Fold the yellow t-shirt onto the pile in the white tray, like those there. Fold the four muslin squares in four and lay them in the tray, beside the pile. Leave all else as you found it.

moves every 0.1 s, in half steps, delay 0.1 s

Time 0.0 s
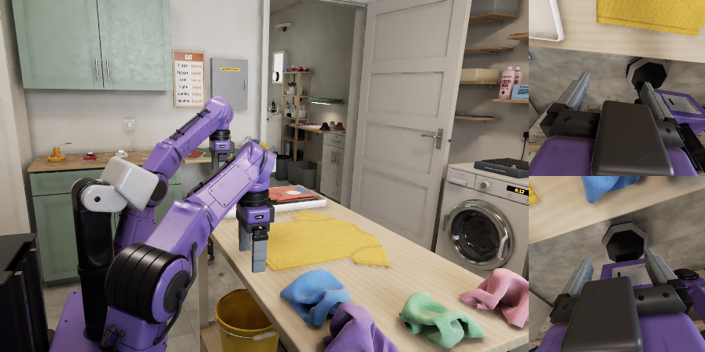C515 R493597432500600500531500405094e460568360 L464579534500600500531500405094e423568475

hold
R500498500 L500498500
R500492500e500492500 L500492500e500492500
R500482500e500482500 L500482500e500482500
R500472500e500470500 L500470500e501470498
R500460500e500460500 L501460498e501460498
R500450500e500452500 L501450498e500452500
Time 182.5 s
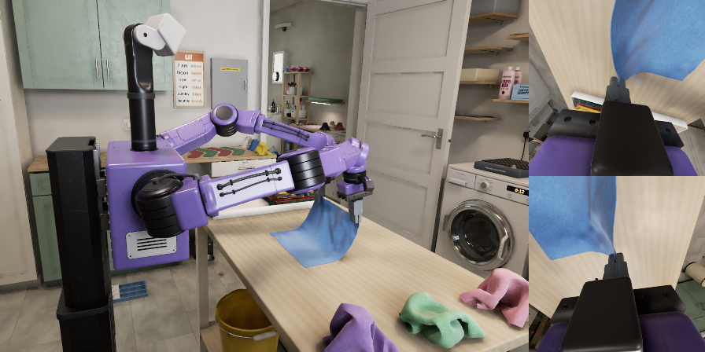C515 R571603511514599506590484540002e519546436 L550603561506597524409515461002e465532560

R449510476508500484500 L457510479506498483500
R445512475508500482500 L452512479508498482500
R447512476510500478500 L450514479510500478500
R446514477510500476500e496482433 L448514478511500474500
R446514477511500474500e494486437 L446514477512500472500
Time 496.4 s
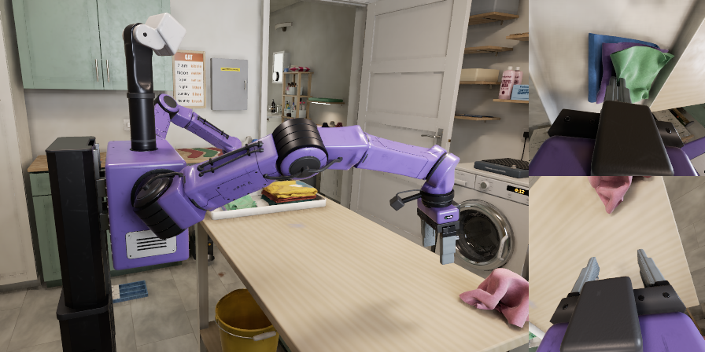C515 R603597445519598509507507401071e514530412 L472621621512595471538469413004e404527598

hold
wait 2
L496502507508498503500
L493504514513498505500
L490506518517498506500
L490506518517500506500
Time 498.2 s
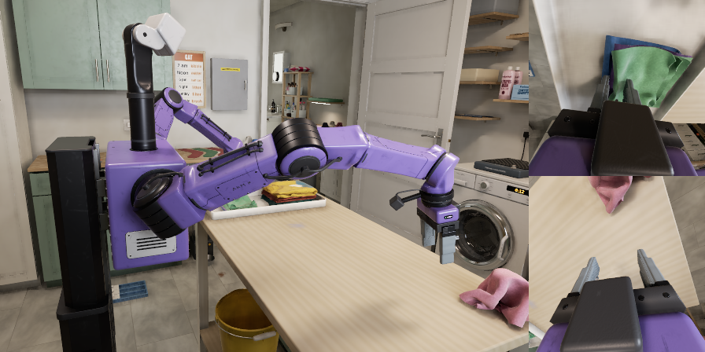C515 R603597445519598509507507401071e514530412 L469624626502600494540494408041e411519593

L492500518
L493496514
L494494511e490502503
L498480506
L500462500
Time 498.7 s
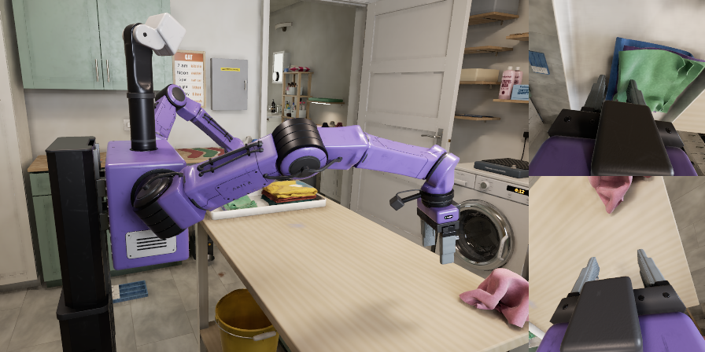C515 R603597445519598509507507401071e514530412 L468623628500600500540500408041e413517591

L503438497498500499500
L506418489496500499500
L510406482492500497500
L517404474492500497500
L520412471492500497500
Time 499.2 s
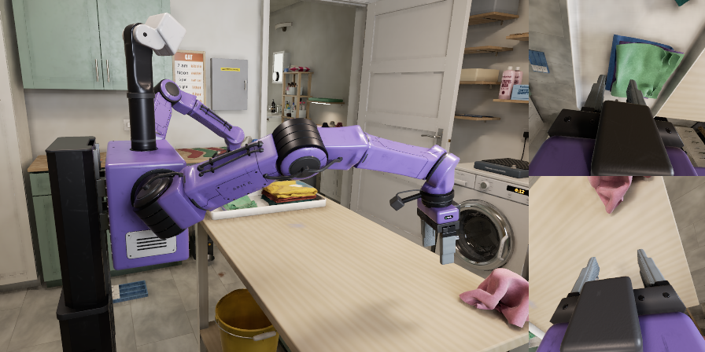C515 R603597445519598509507507401071e514531412 L470608626501600497540497408041e408512587

L520424471492500497500e486480480
L517440476e488486485
L513454481
L508472490
L504486495498500499500
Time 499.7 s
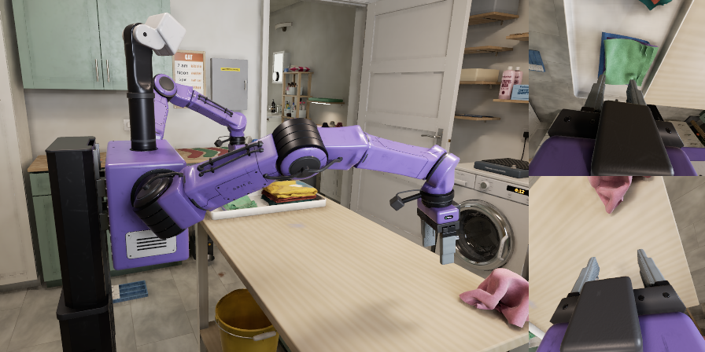C515 R603597445519598509507507401071e514530412 L473596622502600494540494409041e406509584

hold
hold
hold
L506508487
L515518475502500501497
L528532457504500501500
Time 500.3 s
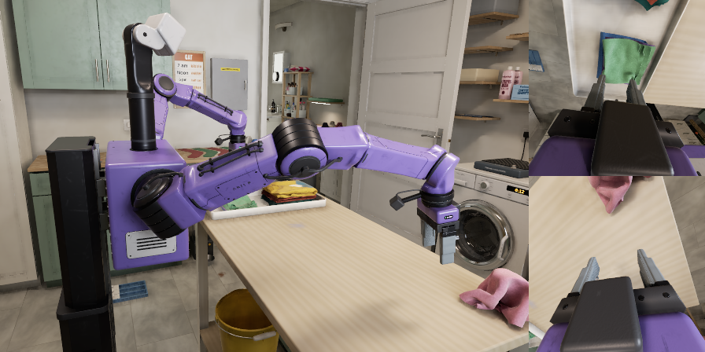C515 R603597445519598509507507401071e514530412 L474596621503600493540493409041e406509583

L536544445508500503497
L541554436508500503500
L539560437509500503500
L533564448
L523564464504500501500e544510500
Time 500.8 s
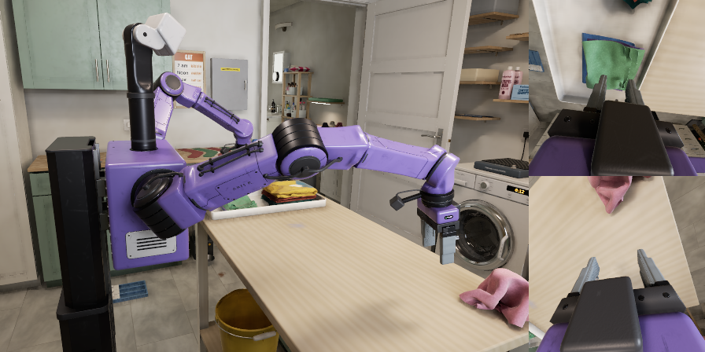C515 R603597445519598509507507401071e514530412 L480604611501600498540498408036e414507581

L514556477e531514508
L508544488e522514510
L504528495e513510506
Le505506504
hold
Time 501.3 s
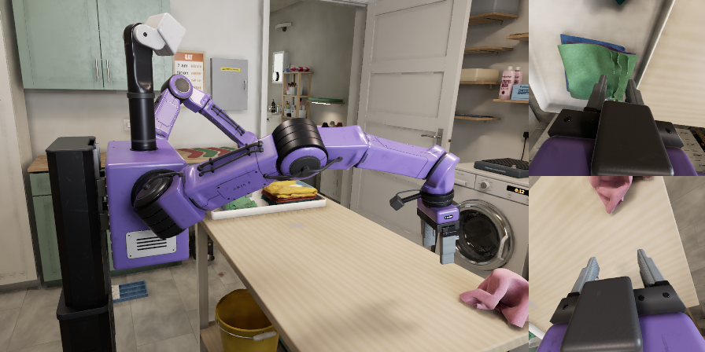C515 R603597445519598509507507401071e514531412 L483615606500600499540500408036e421509581

hold
hold
L497506501
L495512502
L491520501502500501500
L490526503
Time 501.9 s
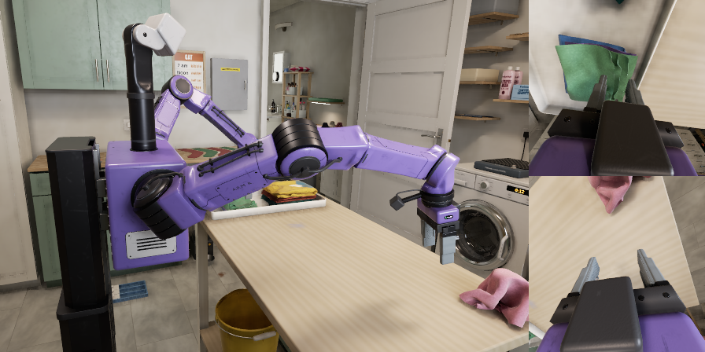C515 R603597445519598509507507401071e514531412 L483616606500600500540500408036e421509581

L491530501
L495532502
L497532501
L499528502
L500522500
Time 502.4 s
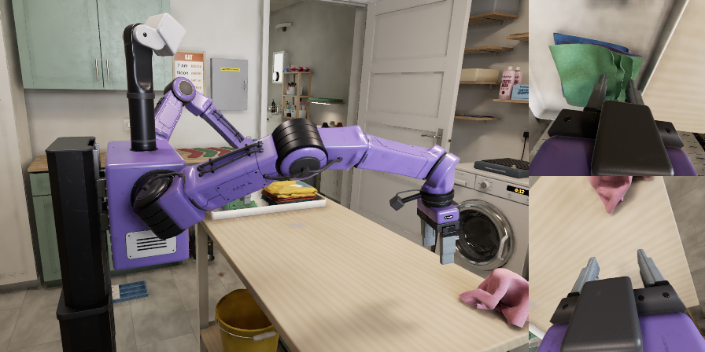C515 R603597445519598509507507401071e514531412 L482622607500600500540500408036e424512583

L500516500
hold
hold
L500502500500502500497
L500500500500502500496
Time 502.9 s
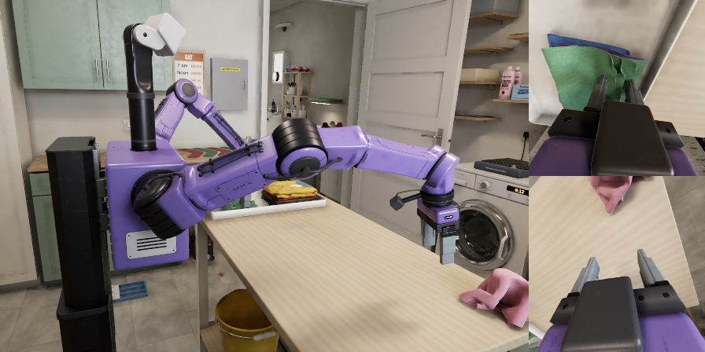C515 R603597445519598509507507401071e514531412 L482625607500600500540500408035e425512583

L500500500
hold
hold
hold
L500500500500498500495
hold
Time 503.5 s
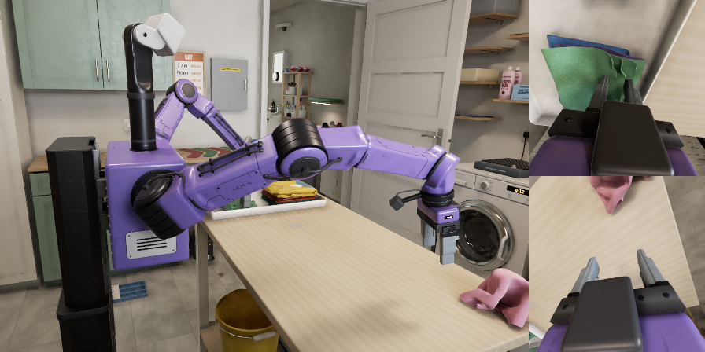C515 R603597445519598509507507401071e514531412 L482625607500600500539500408027e425512583

L497500501
L497500503
L497500503500500500494
hold
L500500500500500500494
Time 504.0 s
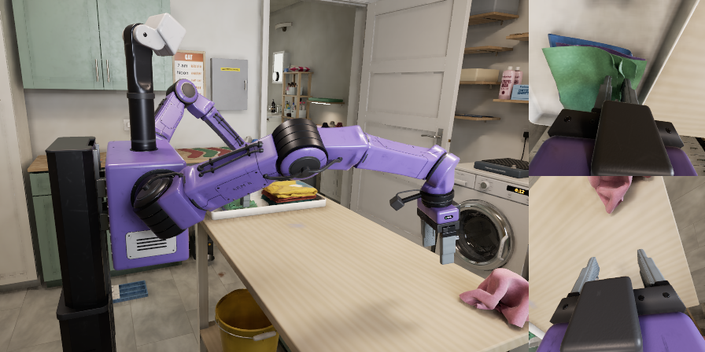C515 R603597445519598509507507401071e514531412 L481625607500600500540500408021e425512583

L501500496
L504500495
L503500492
L503500492500500500492
L503500492500500500492
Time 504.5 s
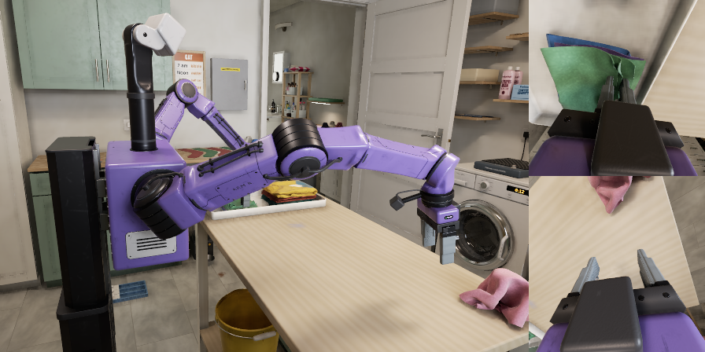C515 R603597445519598509507507401071e514531412 L482625606500600500540500408004e425512583

L502498494500500500495
L502498494
hold
L501500496
hold
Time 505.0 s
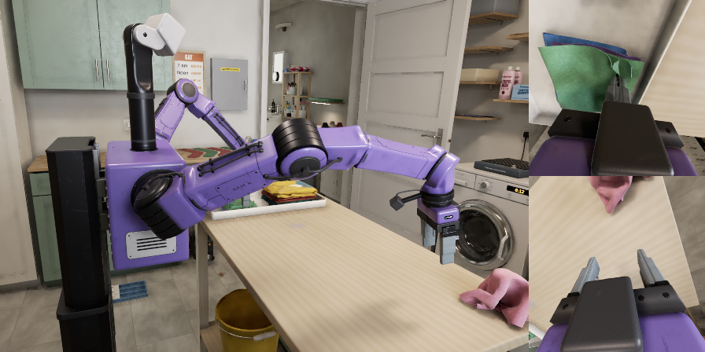C515 R603597445519598509507507401071e514531412 L482625605500600500540500408002e426512583

hold
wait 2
L500494500504500501500
L501488498508500503500
L503482497517500506500
L503478491524500510500
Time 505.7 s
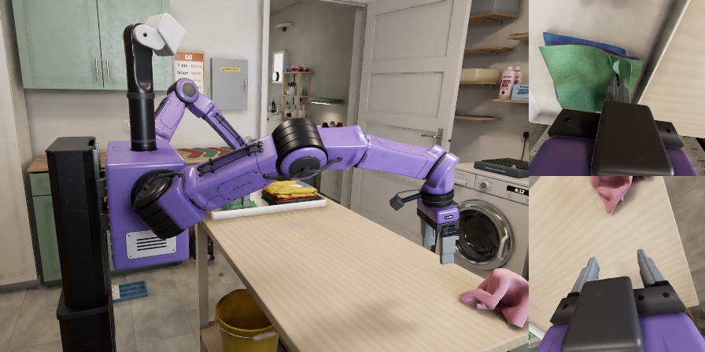C515 R603597445519598509507507401071e514531412 L482624605499600503540503408002e427510580

L505482487530500512500e552470429
L506486483533500515500e561476420
L506492483531500515500
L508496484527500514500
L507498486522500510500
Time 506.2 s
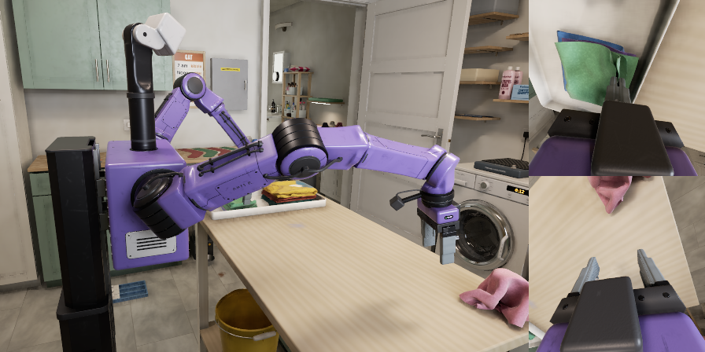C515 R603597445519598509507507401071e514530412 L483621603491597521539522411002e436506568

L504500489516500508500
hold
hold
hold
L500500500
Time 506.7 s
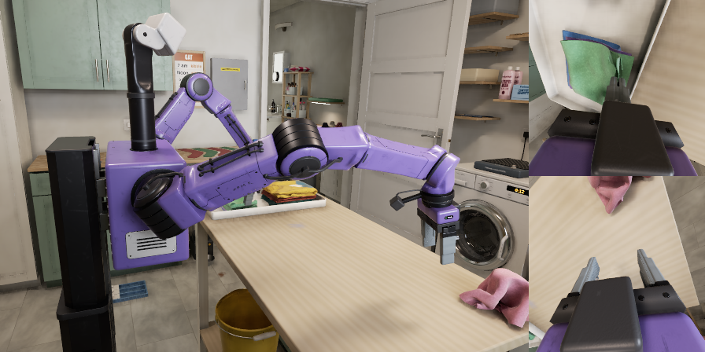C515 R603597445519598509507507401071e514530412 L484621600486594531538534414002e442506559

hold
hold
L502500494
L501502490
L502506488501502498500
L502506488497502497516
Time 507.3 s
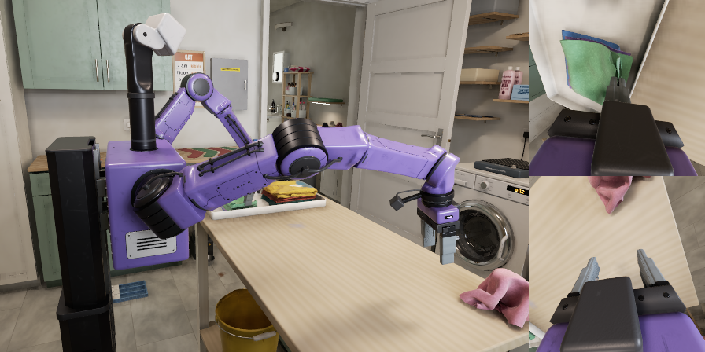C515 R603597445519598509507507401071e514530412 L484621600486594531538534414002e443506559

L503506491489502494500
L503502492480500491500
L501500496472500488500
L501496496468500487500
L503496491467500485500
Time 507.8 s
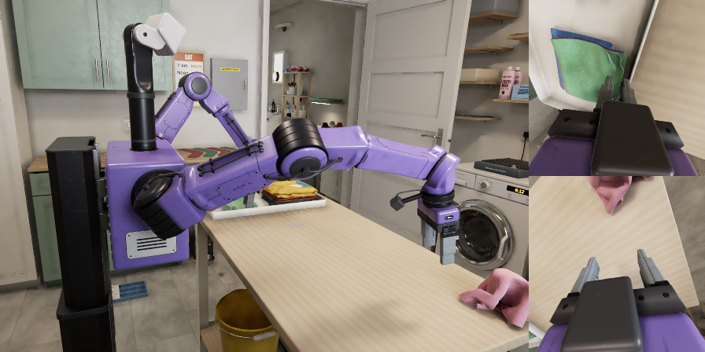C515 R603597445519598509507507401071e514530412 L485622598491597521539523411018e436506567

L507494486467500485500
L509496480472500488500
L510496476480500491500
L510498476
L511496474494500498504
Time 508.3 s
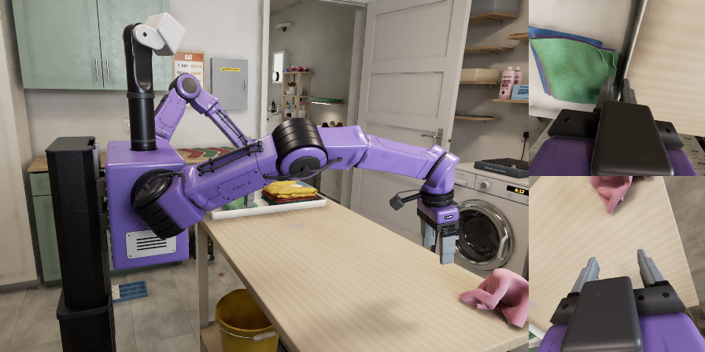C515 R603597445519598509507507401071e514530412 L486621595500600502540502408018e428508576

L510486476
L508474482500500500506
L506464489
L504456493504500501510e483484488
L508444496506500502500e483482482
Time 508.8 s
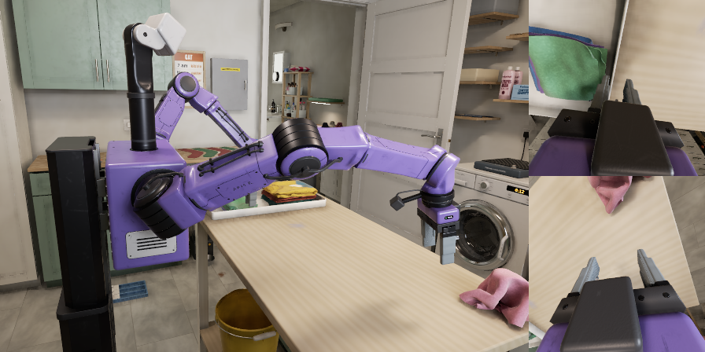C515 R603597445519598509507507401071e514530412 L488618591500600501540501408028e428506575

L511432498509500505507
L518422498511500506500
L520418496513500506503
L523424495513500506500
L521434494511500506500
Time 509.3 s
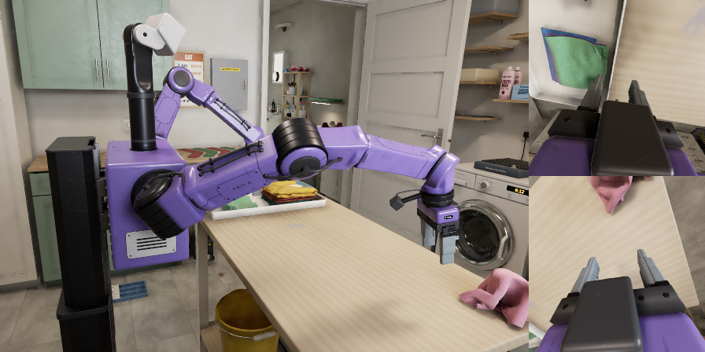C515 R603597445519598509507507401071e514530412 L491603590497600508539508408048e425501567

L518448496509500505500
L514462496
L509478499504500501500
L504490499502500501503
L502496501
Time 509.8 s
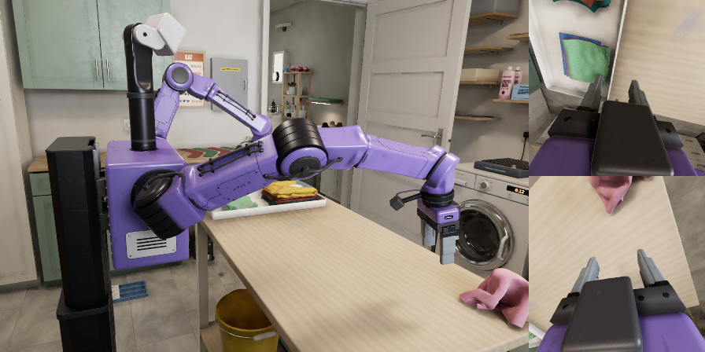C515 R603597445519598509507507401071e514530412 L494594589495599512539513409048e426499563

hold
hold
hold
hold
L501496496498506499497
L503490491495512496500
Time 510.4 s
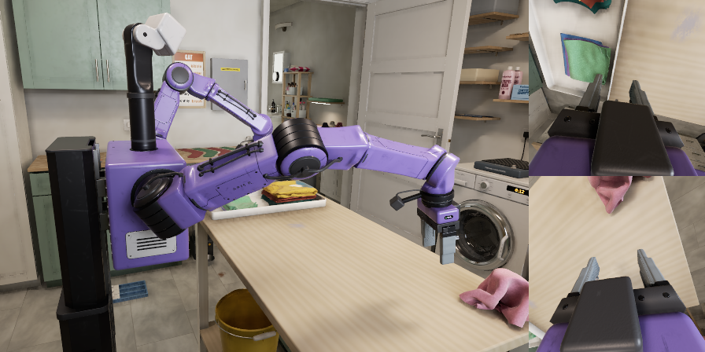C515 R603597445519598509507507401071e514530412 L494594590495599513539514409050e426499563

L508484484489522494500
L510478478486530493500
L510476472482534492500
L511476468482536492496
L512478466482536490500
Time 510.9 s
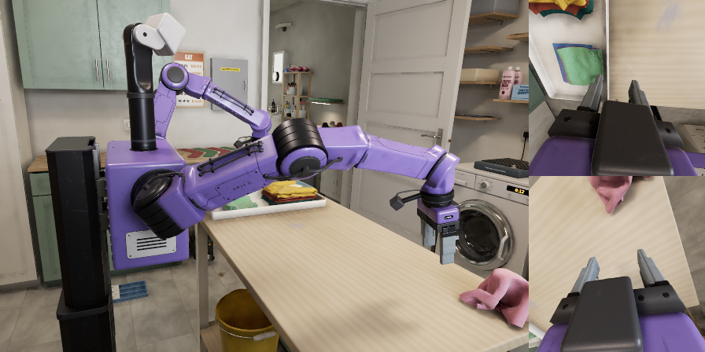C515 R603597445519598509507507401071e514530412 L496590585501600504521503402044e420500568

L515478463482538490500e472518543
L514480460480538491500
L514480460480538491497
L514482458480538491500
L514484458482536490500
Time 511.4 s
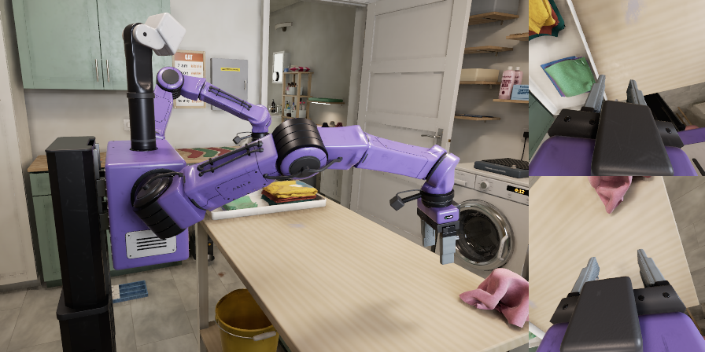C515 R603597445519598509507507401071e514530412 L499586577507599489495490401041e416504576

L515486456481534487500
L514488458482534483497
L514490458482532479500
L514490458483530475500
L513490456482528473500
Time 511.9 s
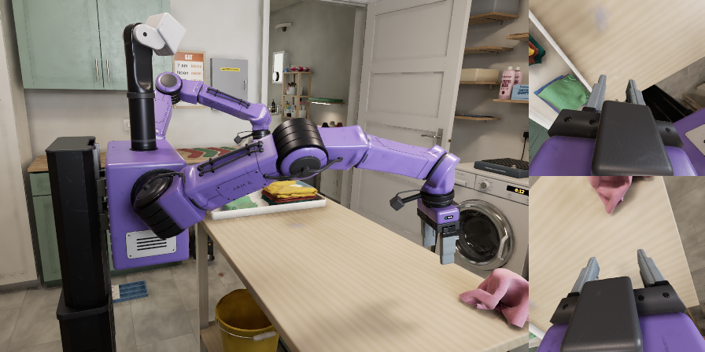C515 R603597445519598509507507401071e514530412 L502583569514596475470480407038e413509583

L514490454482528473497
L513492450482528473500
L515492450482528473500
L516494448482528473500
L515492450482528473500
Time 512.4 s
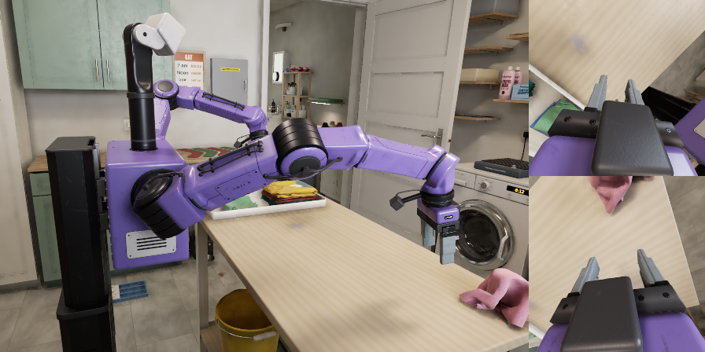C515 R603597445519598509507507401071e514530412 L505582559526588460449477417035e409515590

L513494450482528473500
L513494450482528473496
L513494450482528473500
L514496452482528473500
L513496456482528473500
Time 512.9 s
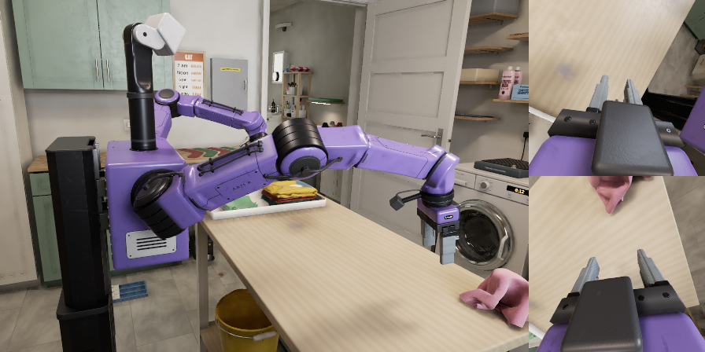C515 R603597445519598509507507401071e514530412 L508581549531577444429480432031e409523596

L511498462481526475500
L509498474488518481500
hold
L502498494
hold
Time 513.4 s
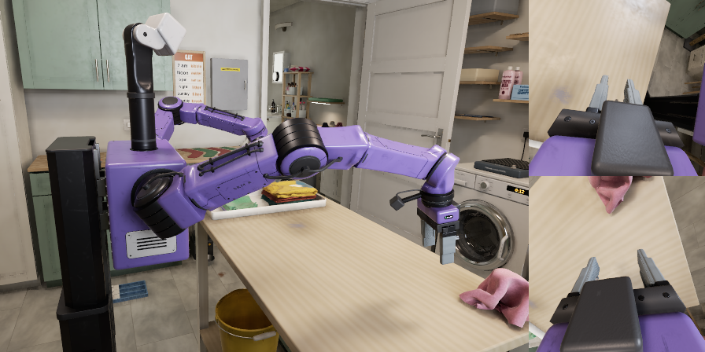C515 R603597445519598509507507401071e514530412 L509580544533568435420484442031e411529599

hold
hold
L505500480491504490500
L511500462481508481500
L516500446476510473500
L518502443475508468500
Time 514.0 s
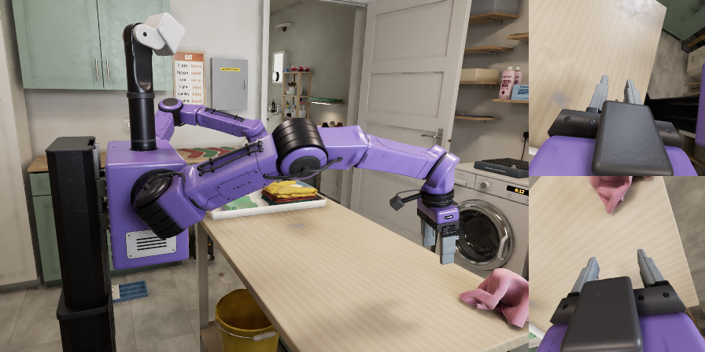C515 R603597445519598509507507401071e514530412 L510580541534564432418485445031e411531600

L519502443474506466500
L518502447474506466500
L515502456475504468500
L512504466477504473500
L509504474482502479500
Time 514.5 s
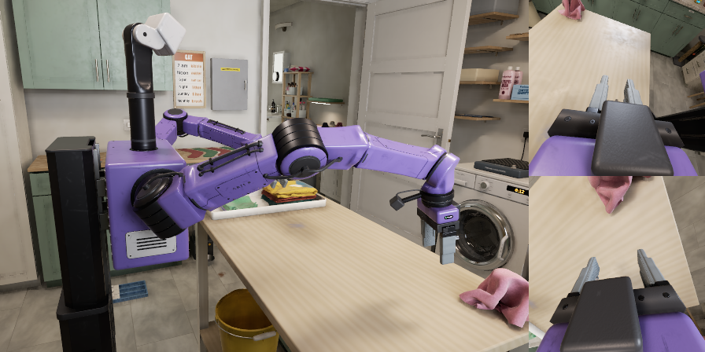C515 R603597445519598509507507401071e514530412 L514581530542543420413494451031e414541604

L506504481487502483500
hold
hold
L501500498
hold
